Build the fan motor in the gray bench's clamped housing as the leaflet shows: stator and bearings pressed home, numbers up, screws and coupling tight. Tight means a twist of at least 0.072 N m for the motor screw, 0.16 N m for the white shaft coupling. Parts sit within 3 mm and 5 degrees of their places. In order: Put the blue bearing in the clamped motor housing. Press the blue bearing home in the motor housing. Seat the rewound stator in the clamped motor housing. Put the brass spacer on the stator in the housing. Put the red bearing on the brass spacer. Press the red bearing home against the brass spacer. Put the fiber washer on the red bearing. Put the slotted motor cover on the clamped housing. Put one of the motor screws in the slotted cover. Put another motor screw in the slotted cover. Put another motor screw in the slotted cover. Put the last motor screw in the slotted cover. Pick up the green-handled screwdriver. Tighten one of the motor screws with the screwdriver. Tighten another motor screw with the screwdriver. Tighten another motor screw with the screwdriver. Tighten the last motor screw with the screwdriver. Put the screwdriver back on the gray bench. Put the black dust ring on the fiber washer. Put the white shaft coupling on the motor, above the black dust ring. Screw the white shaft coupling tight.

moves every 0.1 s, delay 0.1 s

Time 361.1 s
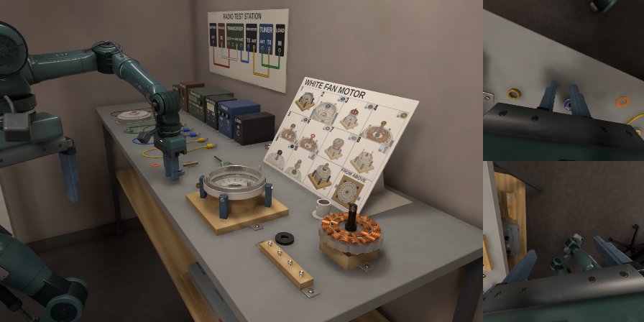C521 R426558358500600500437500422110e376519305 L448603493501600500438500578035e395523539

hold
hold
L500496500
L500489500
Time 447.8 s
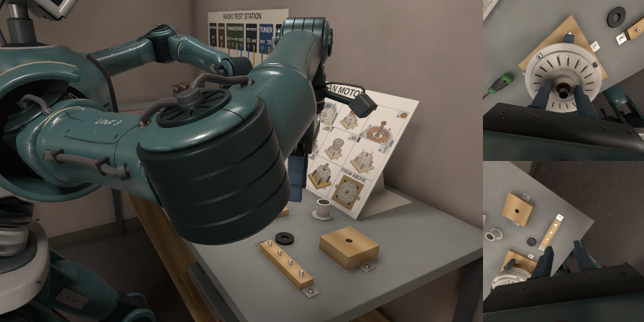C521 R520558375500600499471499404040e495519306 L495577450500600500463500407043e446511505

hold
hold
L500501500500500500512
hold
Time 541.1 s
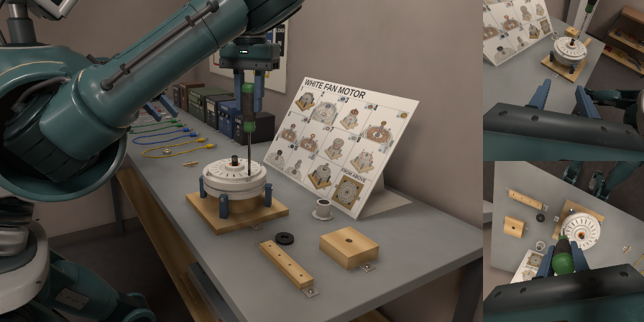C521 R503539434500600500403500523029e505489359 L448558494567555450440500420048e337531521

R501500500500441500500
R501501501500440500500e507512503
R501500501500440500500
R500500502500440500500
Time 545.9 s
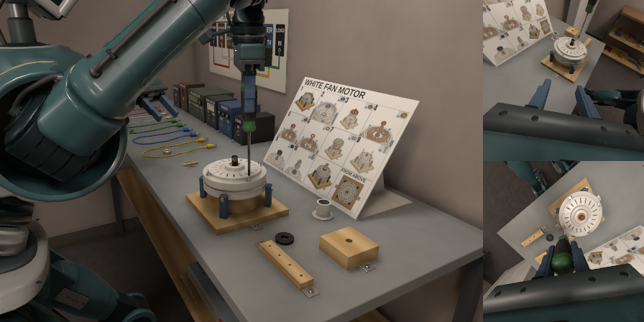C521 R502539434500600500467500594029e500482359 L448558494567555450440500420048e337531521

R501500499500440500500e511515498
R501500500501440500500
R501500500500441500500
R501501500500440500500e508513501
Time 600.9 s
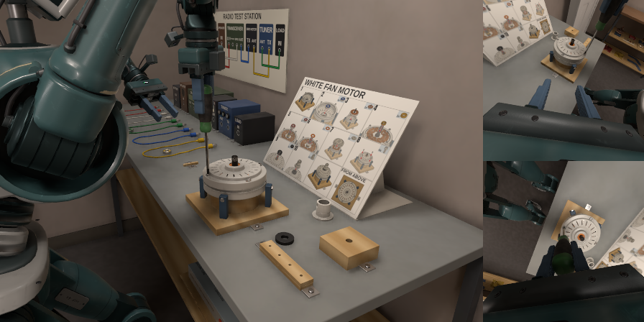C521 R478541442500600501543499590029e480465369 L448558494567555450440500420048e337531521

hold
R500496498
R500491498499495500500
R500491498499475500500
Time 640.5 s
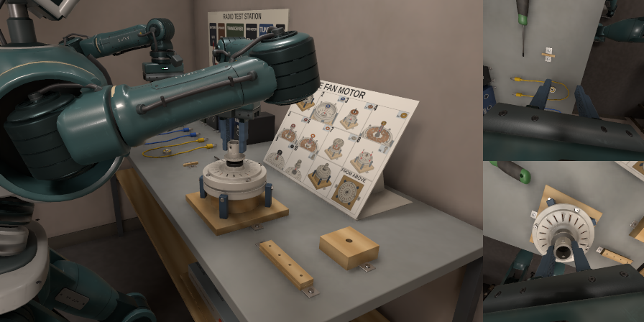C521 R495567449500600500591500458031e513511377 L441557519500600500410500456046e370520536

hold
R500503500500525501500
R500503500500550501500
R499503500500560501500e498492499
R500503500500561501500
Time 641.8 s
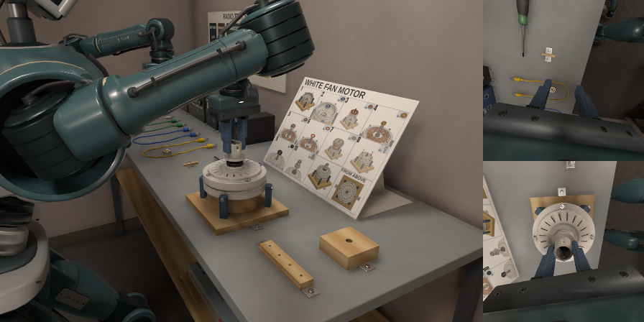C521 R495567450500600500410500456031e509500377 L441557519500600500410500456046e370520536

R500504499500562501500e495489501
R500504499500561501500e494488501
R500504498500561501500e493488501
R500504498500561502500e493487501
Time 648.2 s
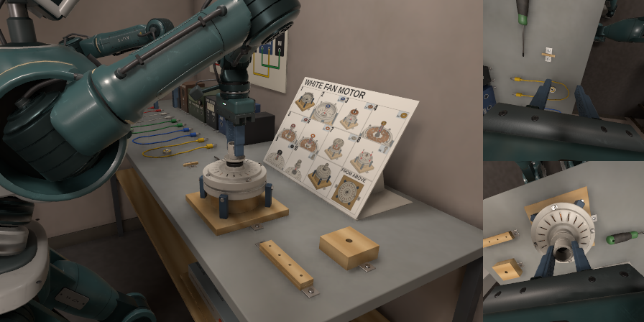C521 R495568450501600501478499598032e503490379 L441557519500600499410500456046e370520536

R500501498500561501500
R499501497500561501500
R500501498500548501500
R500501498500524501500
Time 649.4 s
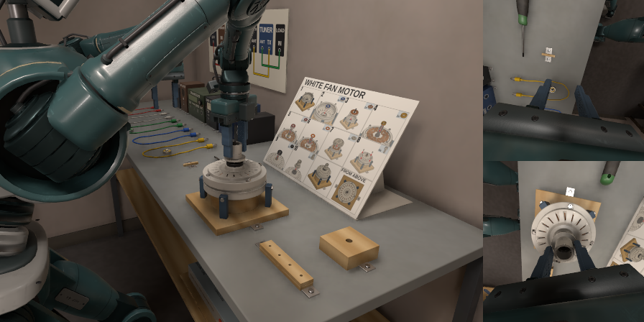C521 R495568449500600501560499580041e498483380 L441557519500600500410500456046e370520536

R500500501500453500500
R500500501500442500500e512515496
R500500501501439500500
R499500501501439500500
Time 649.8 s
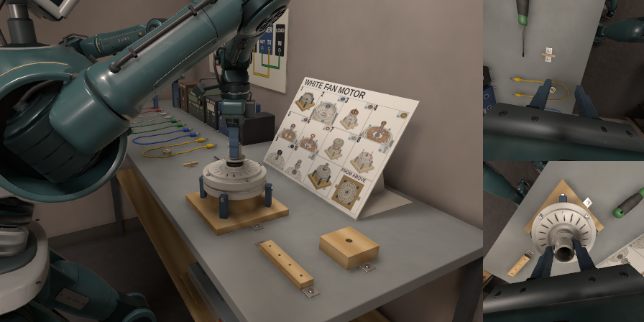C521 R495568450500600501486499599041e503489378 L441557519500600500410500456046e370520536

R499500500500440500500
R499500501500439500500e508513499
R500500501500439500500
R500500501501439499500
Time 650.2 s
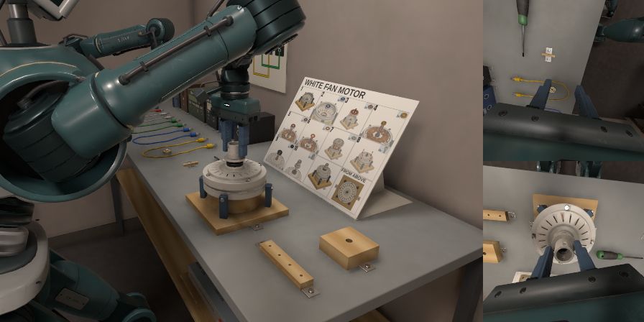C521 R495568450499600500414499551041e507496378 L441557519501600500410500456046e370520536

R499500500501439500500
R499500500500439500500
R499500500500439499500e505511500
R500500500500439499500
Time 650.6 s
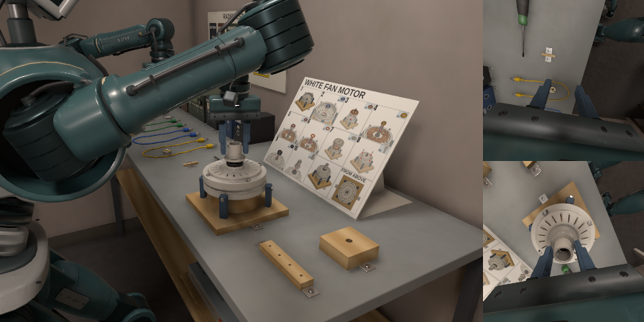C521 R495568450499600500407500464041e510502377 L441557519500600500410500456046e370520536

R500500499500439500500
R500500500500440500500e504510499
R499500500500440500500
R499500499500440500500
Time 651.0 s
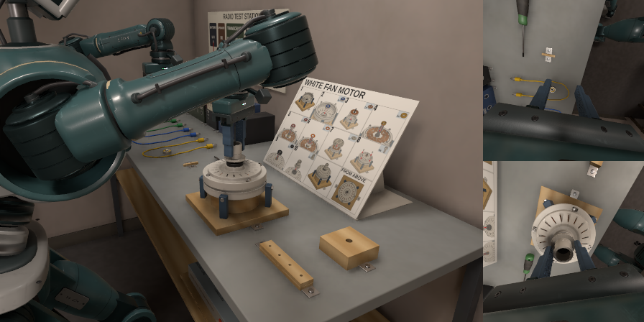C521 R495568449500600500470499405041e512507377 L441557519500600500410500456046e370520536

R500500500500440500500
R501500500500439499500e502507499
R500500500501438499500
R500500499500439500500
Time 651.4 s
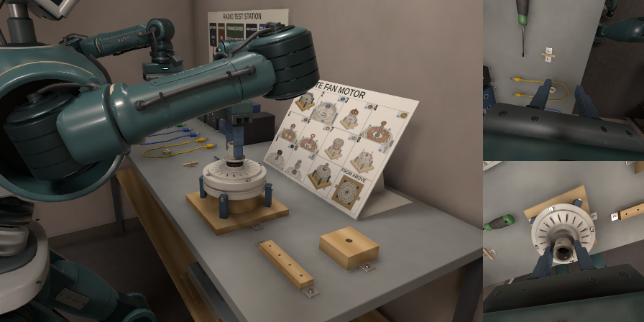C521 R495568449500600500555500417041e513511377 L441557519500600499410500456046e370520536

R500500499500443500460
R501500500500464500500
hold
R500500500500498500500
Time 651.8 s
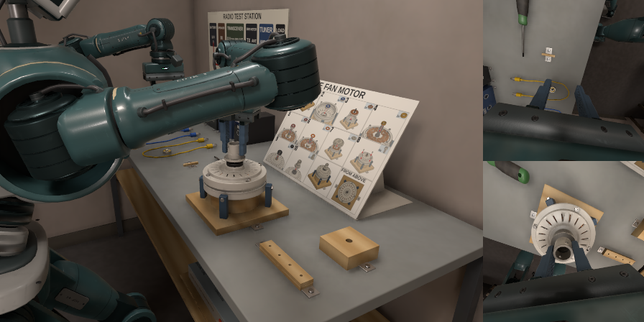C521 R495568449500600500591500458032e514514377 L441557519500600500410500456046e370520536

R500500500500504500500
R500500500500525500500e498493501
R500500501500548500500
R500500501500558500500
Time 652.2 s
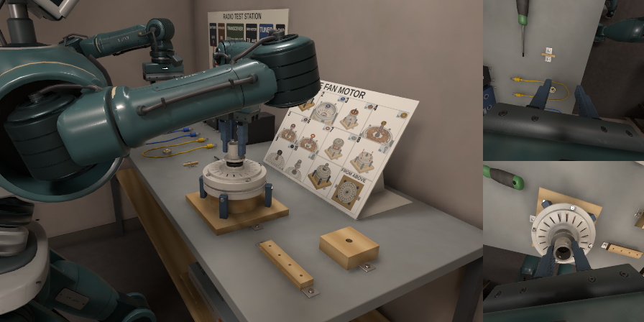C521 R495568449500600500570500429032e513511377 L441557519500600500410500456046e370520536

R500500500500561500500
R500500500500561501500e497490501
R501500500500561501500
R501500500500561501500
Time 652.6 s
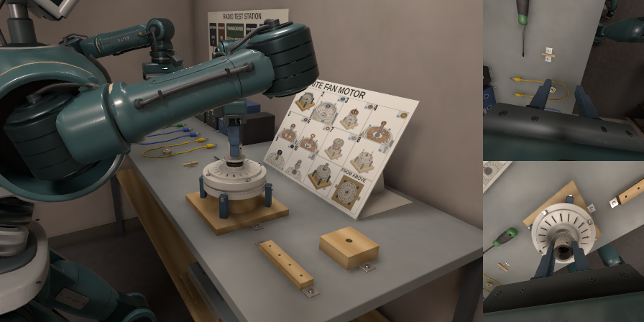C521 R494568450500600500489500401032e512508377 L441557519501600500410500456046e370520536

R501500500500561501500e496488500
R501500499500561501500
R501500499499561501500
R501501499499561501500
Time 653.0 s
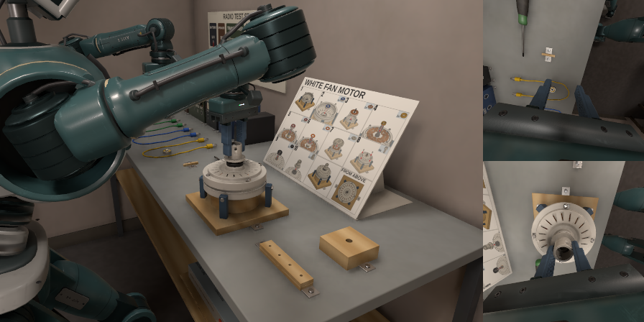C521 R495568450500600500415500447032e510503377 L441557519500600499410500456046e370520536

R501501498499561501500e494486500
R501501498499560501500
R500501498500561501500
R500501498500561501500
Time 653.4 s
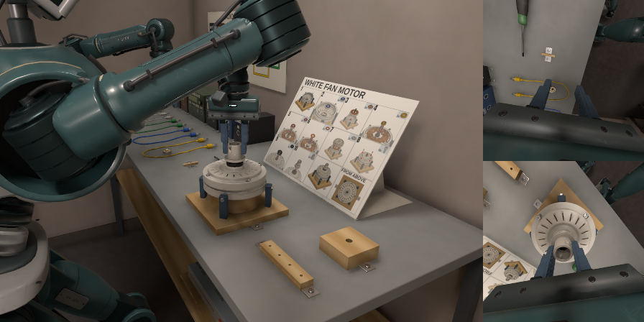C521 R495568450500600501406500533032e508497378 L441557519500600499410500456046e370520536

R500501497500561502500
R500501497500562502500e491485501
R499501497500561502500
R499501497500561501500
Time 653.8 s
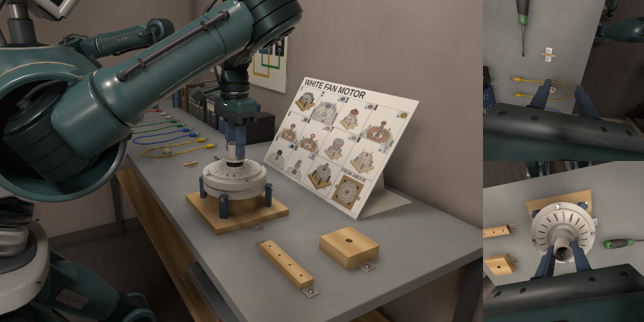C521 R495568450500600501468499595032e504491378 L441557519500600499410500456046e370520536

R499501497500560501500
R499502498500561501500
R499502498500557501500
R499502498500536501500
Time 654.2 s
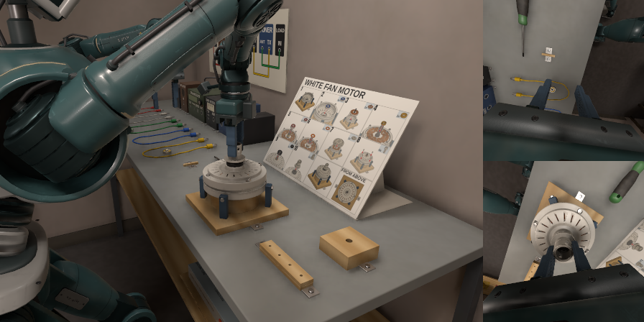C521 R495568450500600501552499585032e499485380 L441557519500600500410500456046e370520536

hold
hold
hold
R499501499500500500510
R499501499500500500509
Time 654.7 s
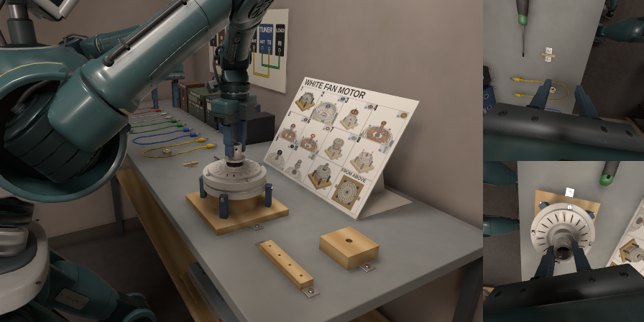C521 R495568450500600501562499579032e498484380 L441557519500600500410500456046e370520536

hold
hold
R500500500500486501500e503502499
R500500500500462501500
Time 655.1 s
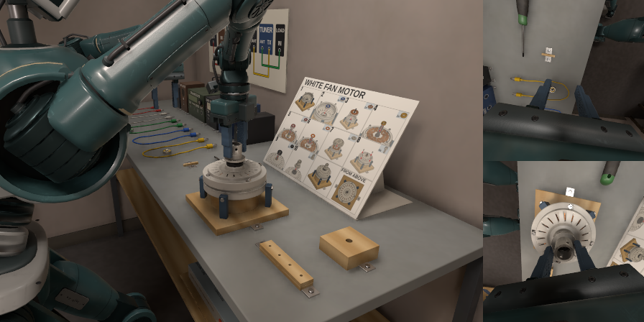C521 R495568449500600501560499580041e499484380 L441557519500600500410500456046e370520536

R500500501500446500500
R500501501501440499500
R500500501501439500500
R500500500500440500500
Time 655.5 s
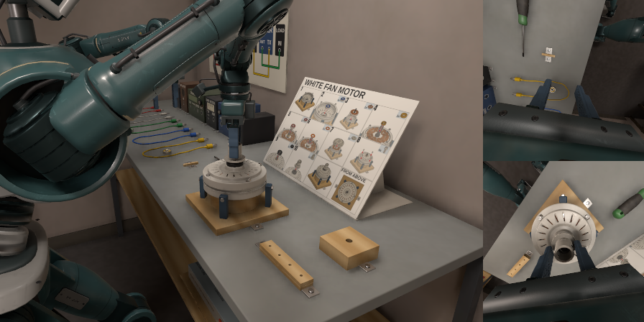C521 R495569450500600501486499599041e504491378 L441557519500600500410500456046e370520536

R500500501500439500500e508513498
R499500501500439500500
R499499501501440499500
R500500500501440500500
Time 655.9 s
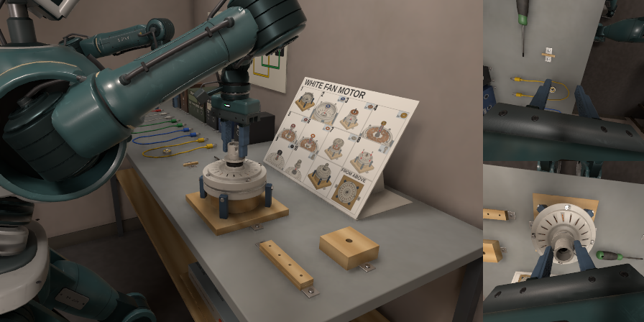C521 R495569450499600500414499551041e508497377 L441557519500600500410500456046e370520536

R500500500500439500500
R499500500500439500500e505512500
R499500500500439499500
R499500499500439499500
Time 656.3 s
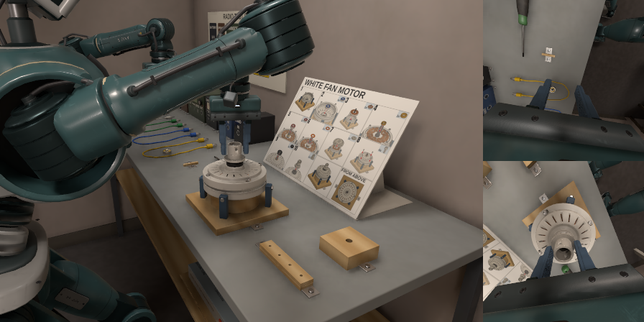C521 R495568450499600500407499464041e510503377 L441557519500600499410500456046e370520536

R500500500501439500500e504510499
R500500500500439500500
R500500499500439500500
R500500499500440500500
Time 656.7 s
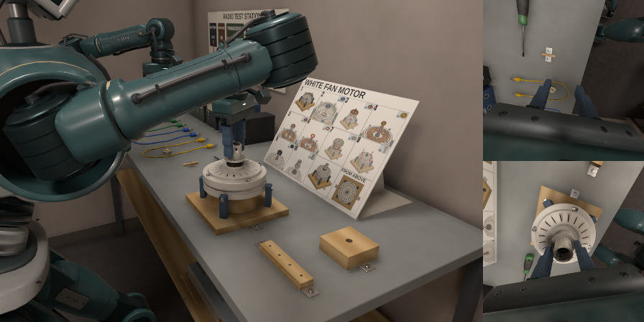C521 R495569449500600500470500405041e512508377 L441557519500600500410500456046e370520536

R500500500500439500500e502508500
R500500500500439499500
R500500500500439499500
R500500499500439500500
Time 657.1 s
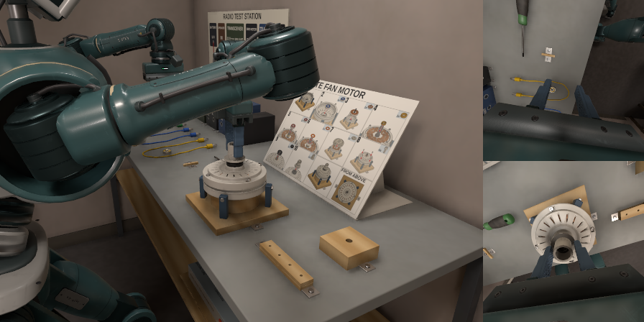C521 R495568449500600500556500417041e513512377 L441557519500600499410500456046e370520536

R501500500500453500460e502505498
R501501500500477500500
R500500500500494500500
hold
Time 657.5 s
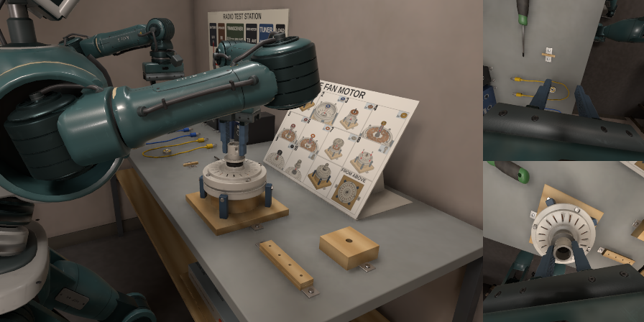C521 R495569449500600500591500458032e514513377 L441557519501600500410500456046e370520536

R500500500500514500500
R500500500500538500500
R500500500500555500500
R500500500500559500500e497489500
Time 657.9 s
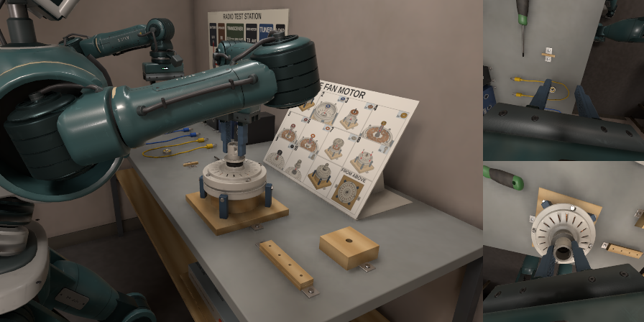C521 R495569449500600500570500429031e513512377 L441557519500600500410500456046e370520536

R500500500500560501500
R500500500500561501500
R500501500500562501500
R500501500500561501500e496488501
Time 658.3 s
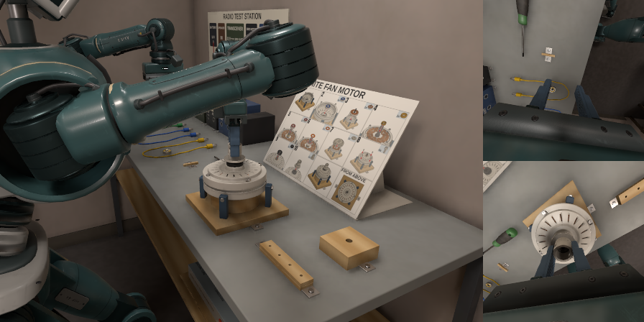C521 R495569450500600500477500403031e512508377 L441557519500600499410500456046e370520536

R500501500500561501500
R500501499500561501500
R501501499500561501500
R501501499500561501500
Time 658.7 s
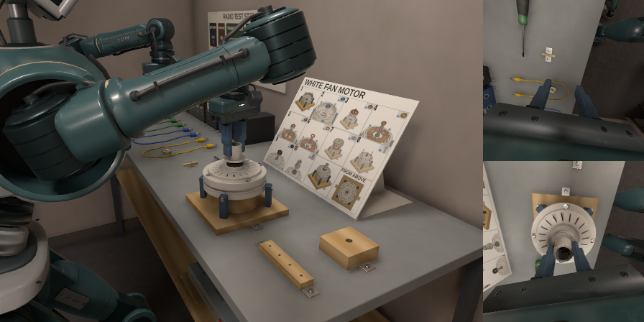C521 R495569450500600500415500447031e510503377 L441557519500600500410500456046e370520536

R500501499500561501500e494486500
R500501498499562501500
R500501498499562501500
R500501498499560501500
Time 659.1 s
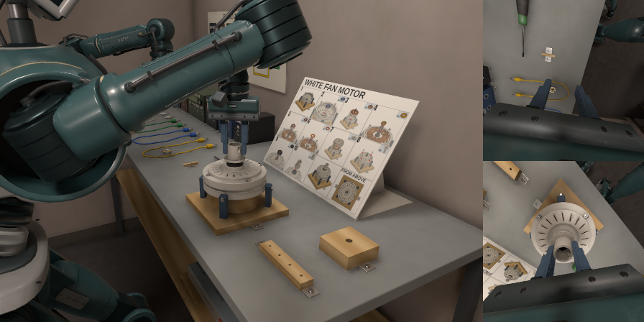C521 R495569450500600501406500534031e508497378 L441557519500600499410500456046e370520536

R500501498500560501500
R500501498500561502500e491484502
R500502498500561502500
R499502498500562501500
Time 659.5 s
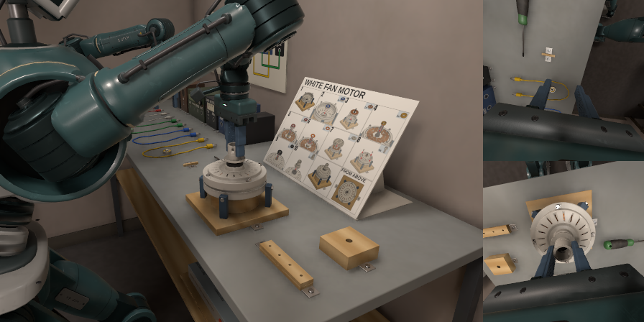C521 R495569450500600501467500594031e504491379 L441557519500600500410500456046e370520536

R499502498500562501500
R501502498500564501500
R501501498501550501500
R500501498500526500500
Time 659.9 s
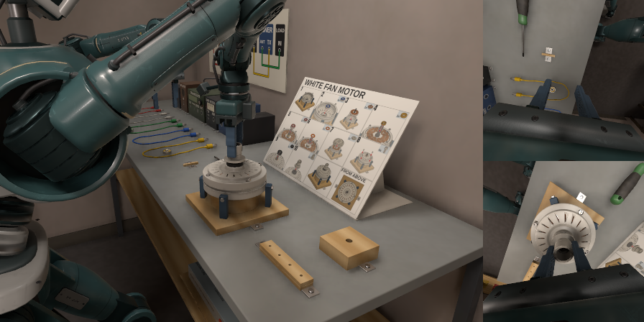C521 R495569450500600500550500587033e499485380 L441557519500600499410500456046e370520536

R499501498500508500500
hold
hold
R499501499500509500500
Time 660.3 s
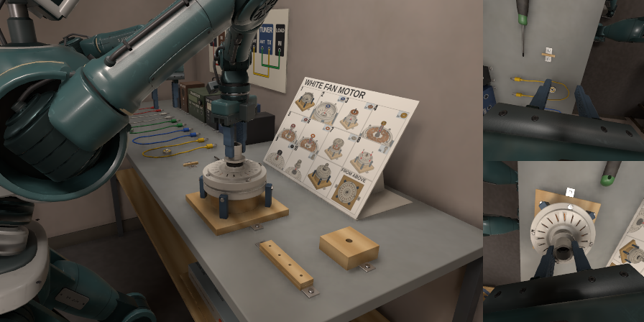C521 R495569450500600501561499579032e499485380 L441557519500600499410500456046e370520536

R499501498500516500500
R499501498500512500500
R499501499
hold
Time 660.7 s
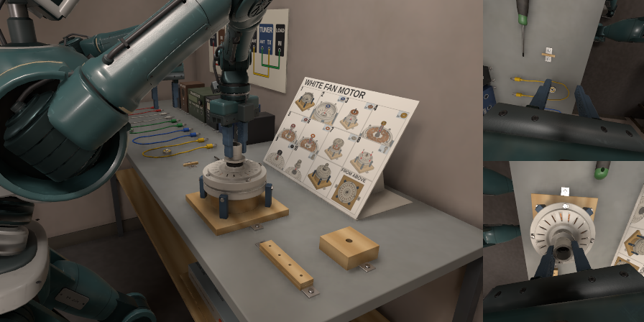C521 R495569450500600501572499570032e498483381 L441557519500600499410500456046e370520536

hold
R499501499500500500512
hold
R500500499500499500500
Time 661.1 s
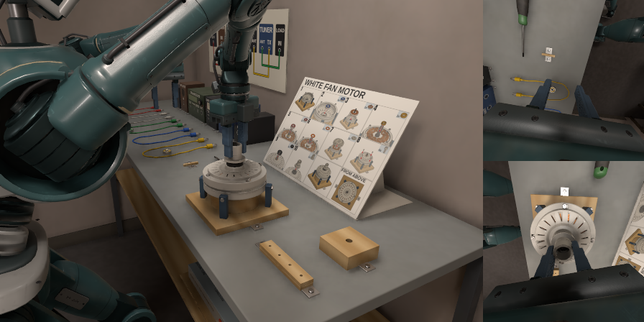C521 R495569449500600501573499569042e498483381 L441557519500600500410500456046e370520536

hold
R500497500
R500493500
R500488501
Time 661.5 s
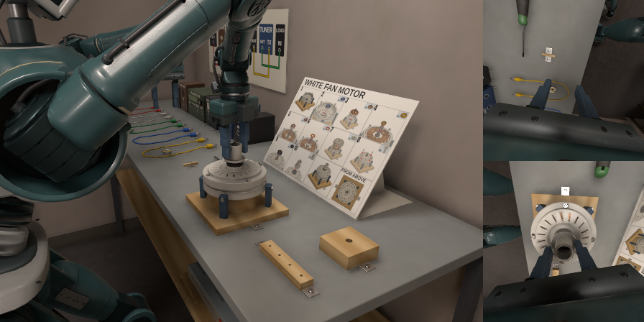C521 R495568449500600501572499569044e498483380 L441557519500600500410500456046e370520536

R500485501
R500483496
R500482488
R499483477500500500526
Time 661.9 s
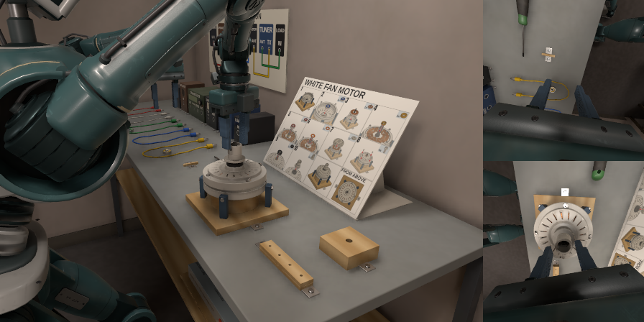C521 R495561448500600501572499570044e497480376 L441557519500600499410500456046e370520536

R499486466
R499489459e496490459
R499490455
R498490457
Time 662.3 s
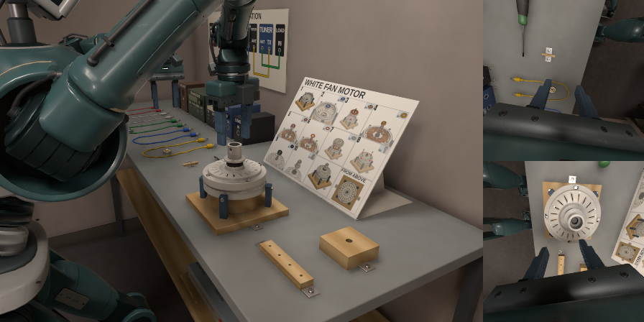C521 R495556433500600501572499569068e495476359 L441557519500600499410500456046e370520536

R498491460
R499493467
R499495475
R500497485
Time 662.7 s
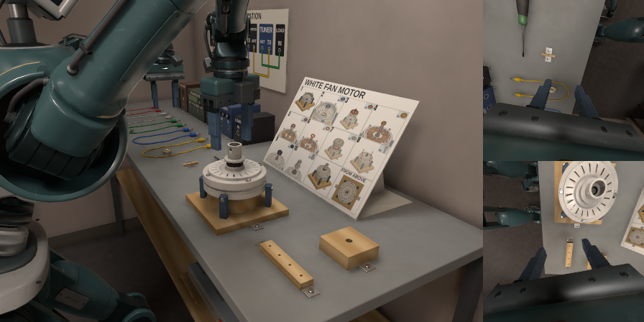C521 R494552417500600501572499569070e493477343 L441557519500600499410500456046e370520536

R500498494
R500499499499500500500
hold
hold
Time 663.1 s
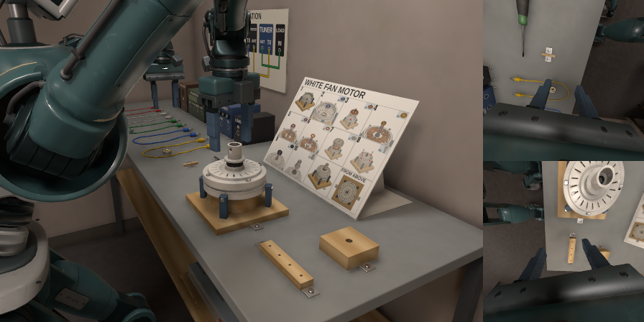C521 R494551414500600501572500570070e493477342 L441557519500600499410500456046e370520536

hold
hold
hold
hold
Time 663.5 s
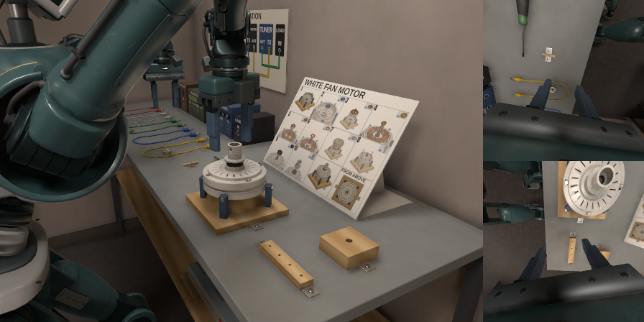C521 R494551414500600500572500570070e493477342 L441557519500600500410500456046e370520536

hold
hold
hold
hold
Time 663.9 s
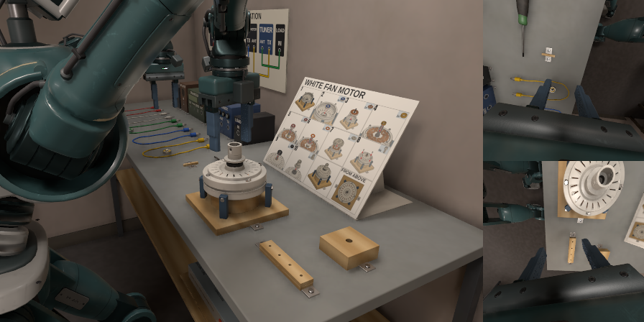C521 R494551415500600500572500570070e493477342 L441557519500600500410500456046e370520536

done
